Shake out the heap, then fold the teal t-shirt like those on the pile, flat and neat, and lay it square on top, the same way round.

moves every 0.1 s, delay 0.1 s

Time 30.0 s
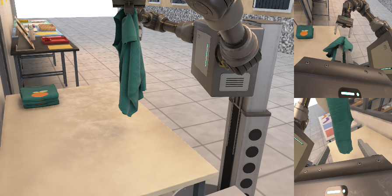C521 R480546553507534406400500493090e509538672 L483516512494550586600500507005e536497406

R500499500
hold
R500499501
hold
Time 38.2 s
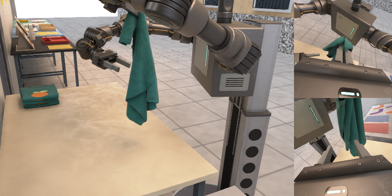C521 R479571517583526450449500414069e478537603 L493516495572550549556500417004e514505421

R527500487
R526501487500500500471
R525501487
R525501487
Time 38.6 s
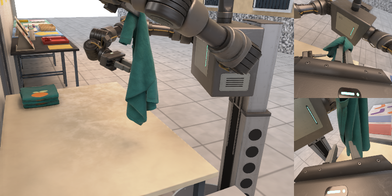C521 R489571512583526451449500414036e477540605 L493516495572550549556500417004e514505421

R523503487
R520504488
R519505489
R519506489
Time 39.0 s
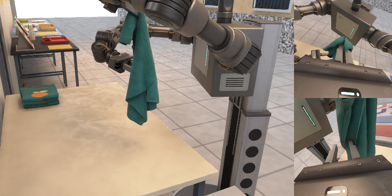C521 R498573507583526451449500414036e477543604 L493516494572550549556500417004e514505421

R519506489
R517505489
R511503493
hold
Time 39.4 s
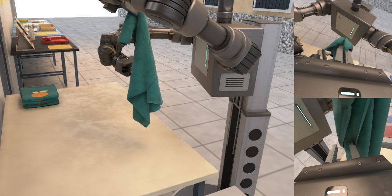C521 R505575503583526451449500414036e477546603 L493516494572550549556500417004e514505421

hold
hold
hold
hold
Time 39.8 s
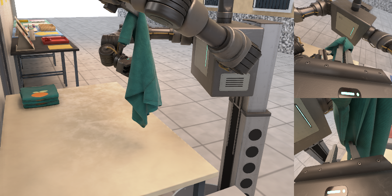C521 R505575503583526450449500414036e477546603 L493516495572550549556500417004e514505421

hold
hold
hold
hold
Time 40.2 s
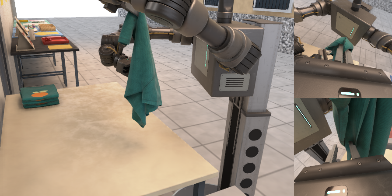C521 R505575503583526450449500414036e477546603 L493516494572550549556500417004e514505421

hold
hold
hold
hold
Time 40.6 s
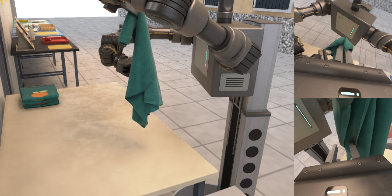C521 R505575503583526450449500414036e477546603 L493516494572550549556500417004e514505421

hold
hold
hold
hold
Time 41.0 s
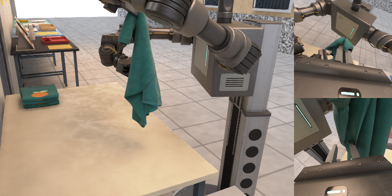C521 R505575503583526450449500414036e477546603 L493516494572550549556500417004e514505421

hold
hold
hold
hold
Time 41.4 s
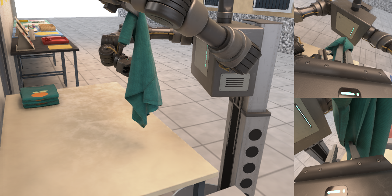C521 R505575503583526450449500414036e477546603 L493516494572550549556500417004e514505421

hold
hold
R496499505500504500497
R492499509500508500496
R490498513500511500500
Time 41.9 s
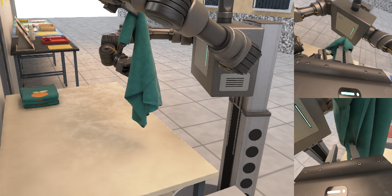C521 R503575504580526446444500417033e477547607 L493516494572550549556500417004e514505421

R490498513500511500500
R490498513500511500500
R491498511500510500500 L501500500500501500500
R494499507
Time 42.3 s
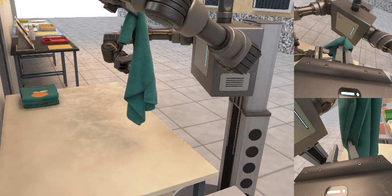C521 R499574509571526434432500427032e478550619 L493516495572550549556500417004e514505421

R498500503500502500497
R500500500500500499497
L500500499
R500500499500500500500
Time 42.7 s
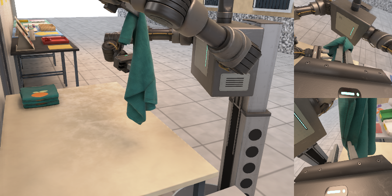C521 R498574510570526433431500428029e479550620 L493516495572550548556500417004e513505421

hold
hold
R501500501
hold
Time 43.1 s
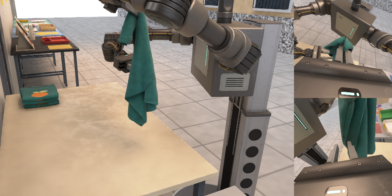C521 R498574510570526433431500428029e479550620 L493516495572550548556500417004e513505421

hold
hold
hold
hold
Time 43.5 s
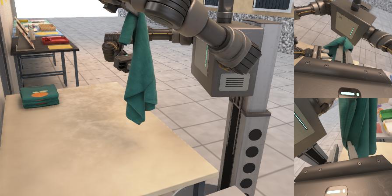C521 R498574510570526433431500428029e479550620 L493516495572550548556500417004e513505421

hold
hold
hold
hold
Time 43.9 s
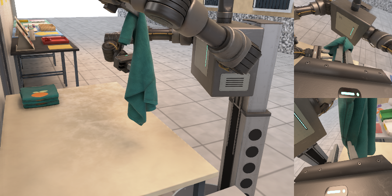C521 R498574510570526433431500428029e479550620 L493516495572550549556500417004e513505421

hold
hold
hold
hold
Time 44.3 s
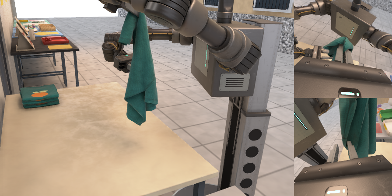C521 R498574510570526433431500428029e479550620 L493516495572550549556500417004e513505421

hold
hold
hold
hold
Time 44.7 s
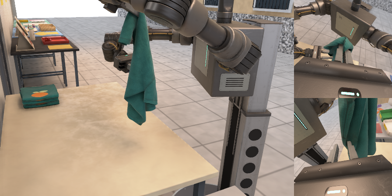C521 R498574510570526433431500428029e479550620 L493516495572550548556500417004e513505421

hold
hold
hold
hold
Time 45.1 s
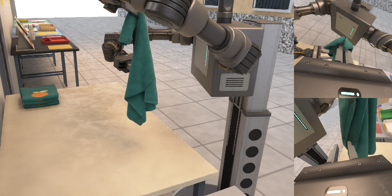C521 R498574510570526433431500428029e479550620 L493516495572550548556500417004e513505421

hold
R503501497
R506502494
R508503492
R508502493
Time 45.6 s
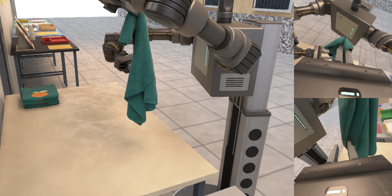C521 R500575509570526433431500428029e478551619 L493516495572550548556500417004e513505421

R509502493
R508502494
R507502497
R505501501
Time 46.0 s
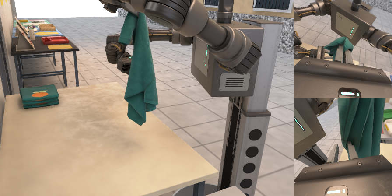C521 R503576506570526433431500428029e478552617 L493516495572550548556500417004e513505421

R505500503
R505500503
R505500503
R504500503
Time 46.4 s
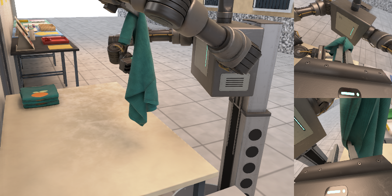C521 R505576507570526433431500428029e479553619 L493516495572550548556500417004e513505421

R504501501
R504501499
R504501498
R503501498
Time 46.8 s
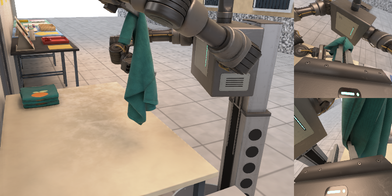C521 R507576507570526433431500428029e479553619 L493516495572550548556500417004e513505421

R504501498
R504501498
hold
hold
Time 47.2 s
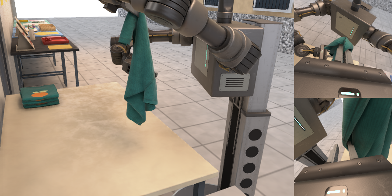C521 R508577506570526433431500428029e479554618 L493516495572550548556500417004e513505421

hold
hold
hold
R501500499
R503501497
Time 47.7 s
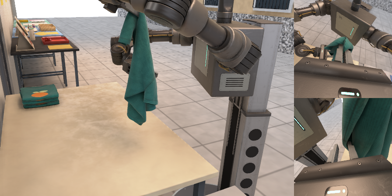C521 R508577506570526433431500428029e479554618 L493516495572550548556500417004e513505421

R504501496
R504501496
R504501496
R504501496
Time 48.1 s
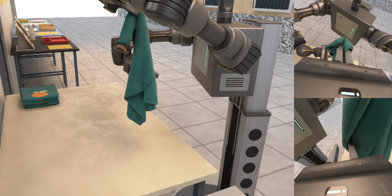C521 R509577505570526433431500428029e478555617 L493516495572550548556500417004e513505421

R503501497
hold
hold
R500500501500500500471
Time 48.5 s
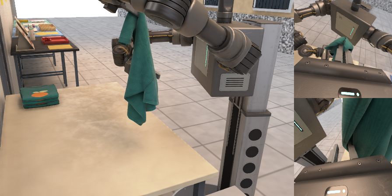C521 R510578504570526433431500428029e478555616 L493516495572550549556500417004e513505421

hold
hold
hold
hold
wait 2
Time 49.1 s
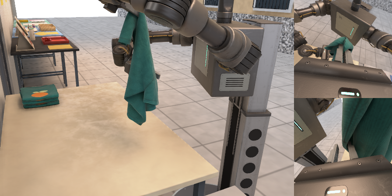C521 R510578504570526433431500428027e478555616 L493516495572550549556500417004e513505421

hold
hold
hold
hold
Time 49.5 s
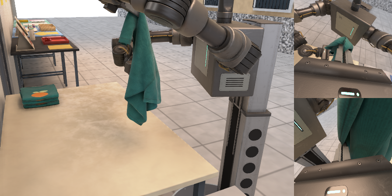C521 R510578504570526433431500428002e478555616 L493516495572550548556500417004e513505421

hold
hold
hold
hold
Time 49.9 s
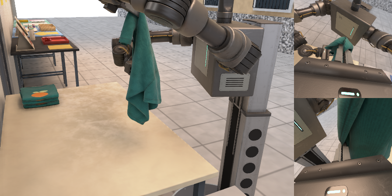C521 R510578504570526433431500428002e478555616 L493516495572550548556500417004e513505421

hold
hold
hold
hold
hold
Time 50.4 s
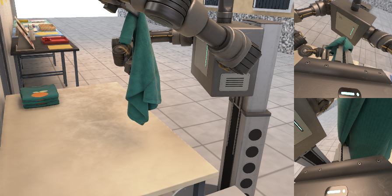C521 R510578504570526433431500428002e478555616 L493516495572550548556500417004e513505421

hold
R499498501500501500500 L500500500499499500500
R494490507503504501500 L498501499498495501500
R489481514506507503500 L497502499497490502500
R487476519507509504500 L496502498496487502500
R487476520507509504500 L496502498496487502500
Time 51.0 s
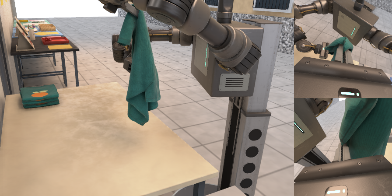C521 R507573507564531430426502433002e479548623 L492517494567552553563498423004e518501419

R485476520507509503500 L495502498496487502500
R484476520508509503500 L494503498496486503500
R485476519507509503500 L494503497495486503500
R486475520507509503500 L495503497495486502500
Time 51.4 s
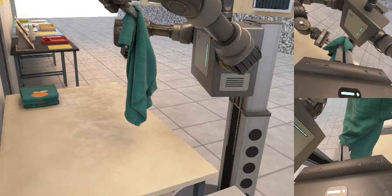C521 R501563515554541426418505443002e482538632 L490518493554557562577497436004e526494417

R486475520508509503500 L495502498496487502500
R485475520508509504500 L494502498496487502500
R485477519507509504500 L494503497495487502500
R484476520507509503500 L494503497495486502500
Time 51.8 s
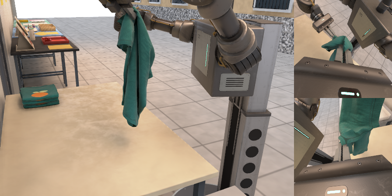C521 R495553523542551425411506455002e487526639 L487519492541563567587495451004e533487417

R485476521508509503500 L495503497496486502500
R485475521508509504500 L495502497496487503500
R485476520507509504500 L494503496496487503500
R485476520507509503500 L494502496495487502500
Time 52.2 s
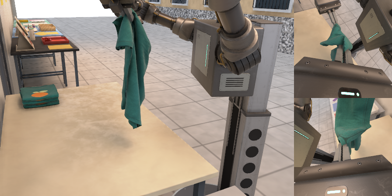C521 R488543532529561426406505467002e493515644 L485520491526568569595496469004e541482417

R485476521508509503500 L494503497495486502500
R484475521508510503500 L494502497496486502500
R485475521508510504500 L495503496496486502500
R485475520507509504500 L495502495496486502500e515493500
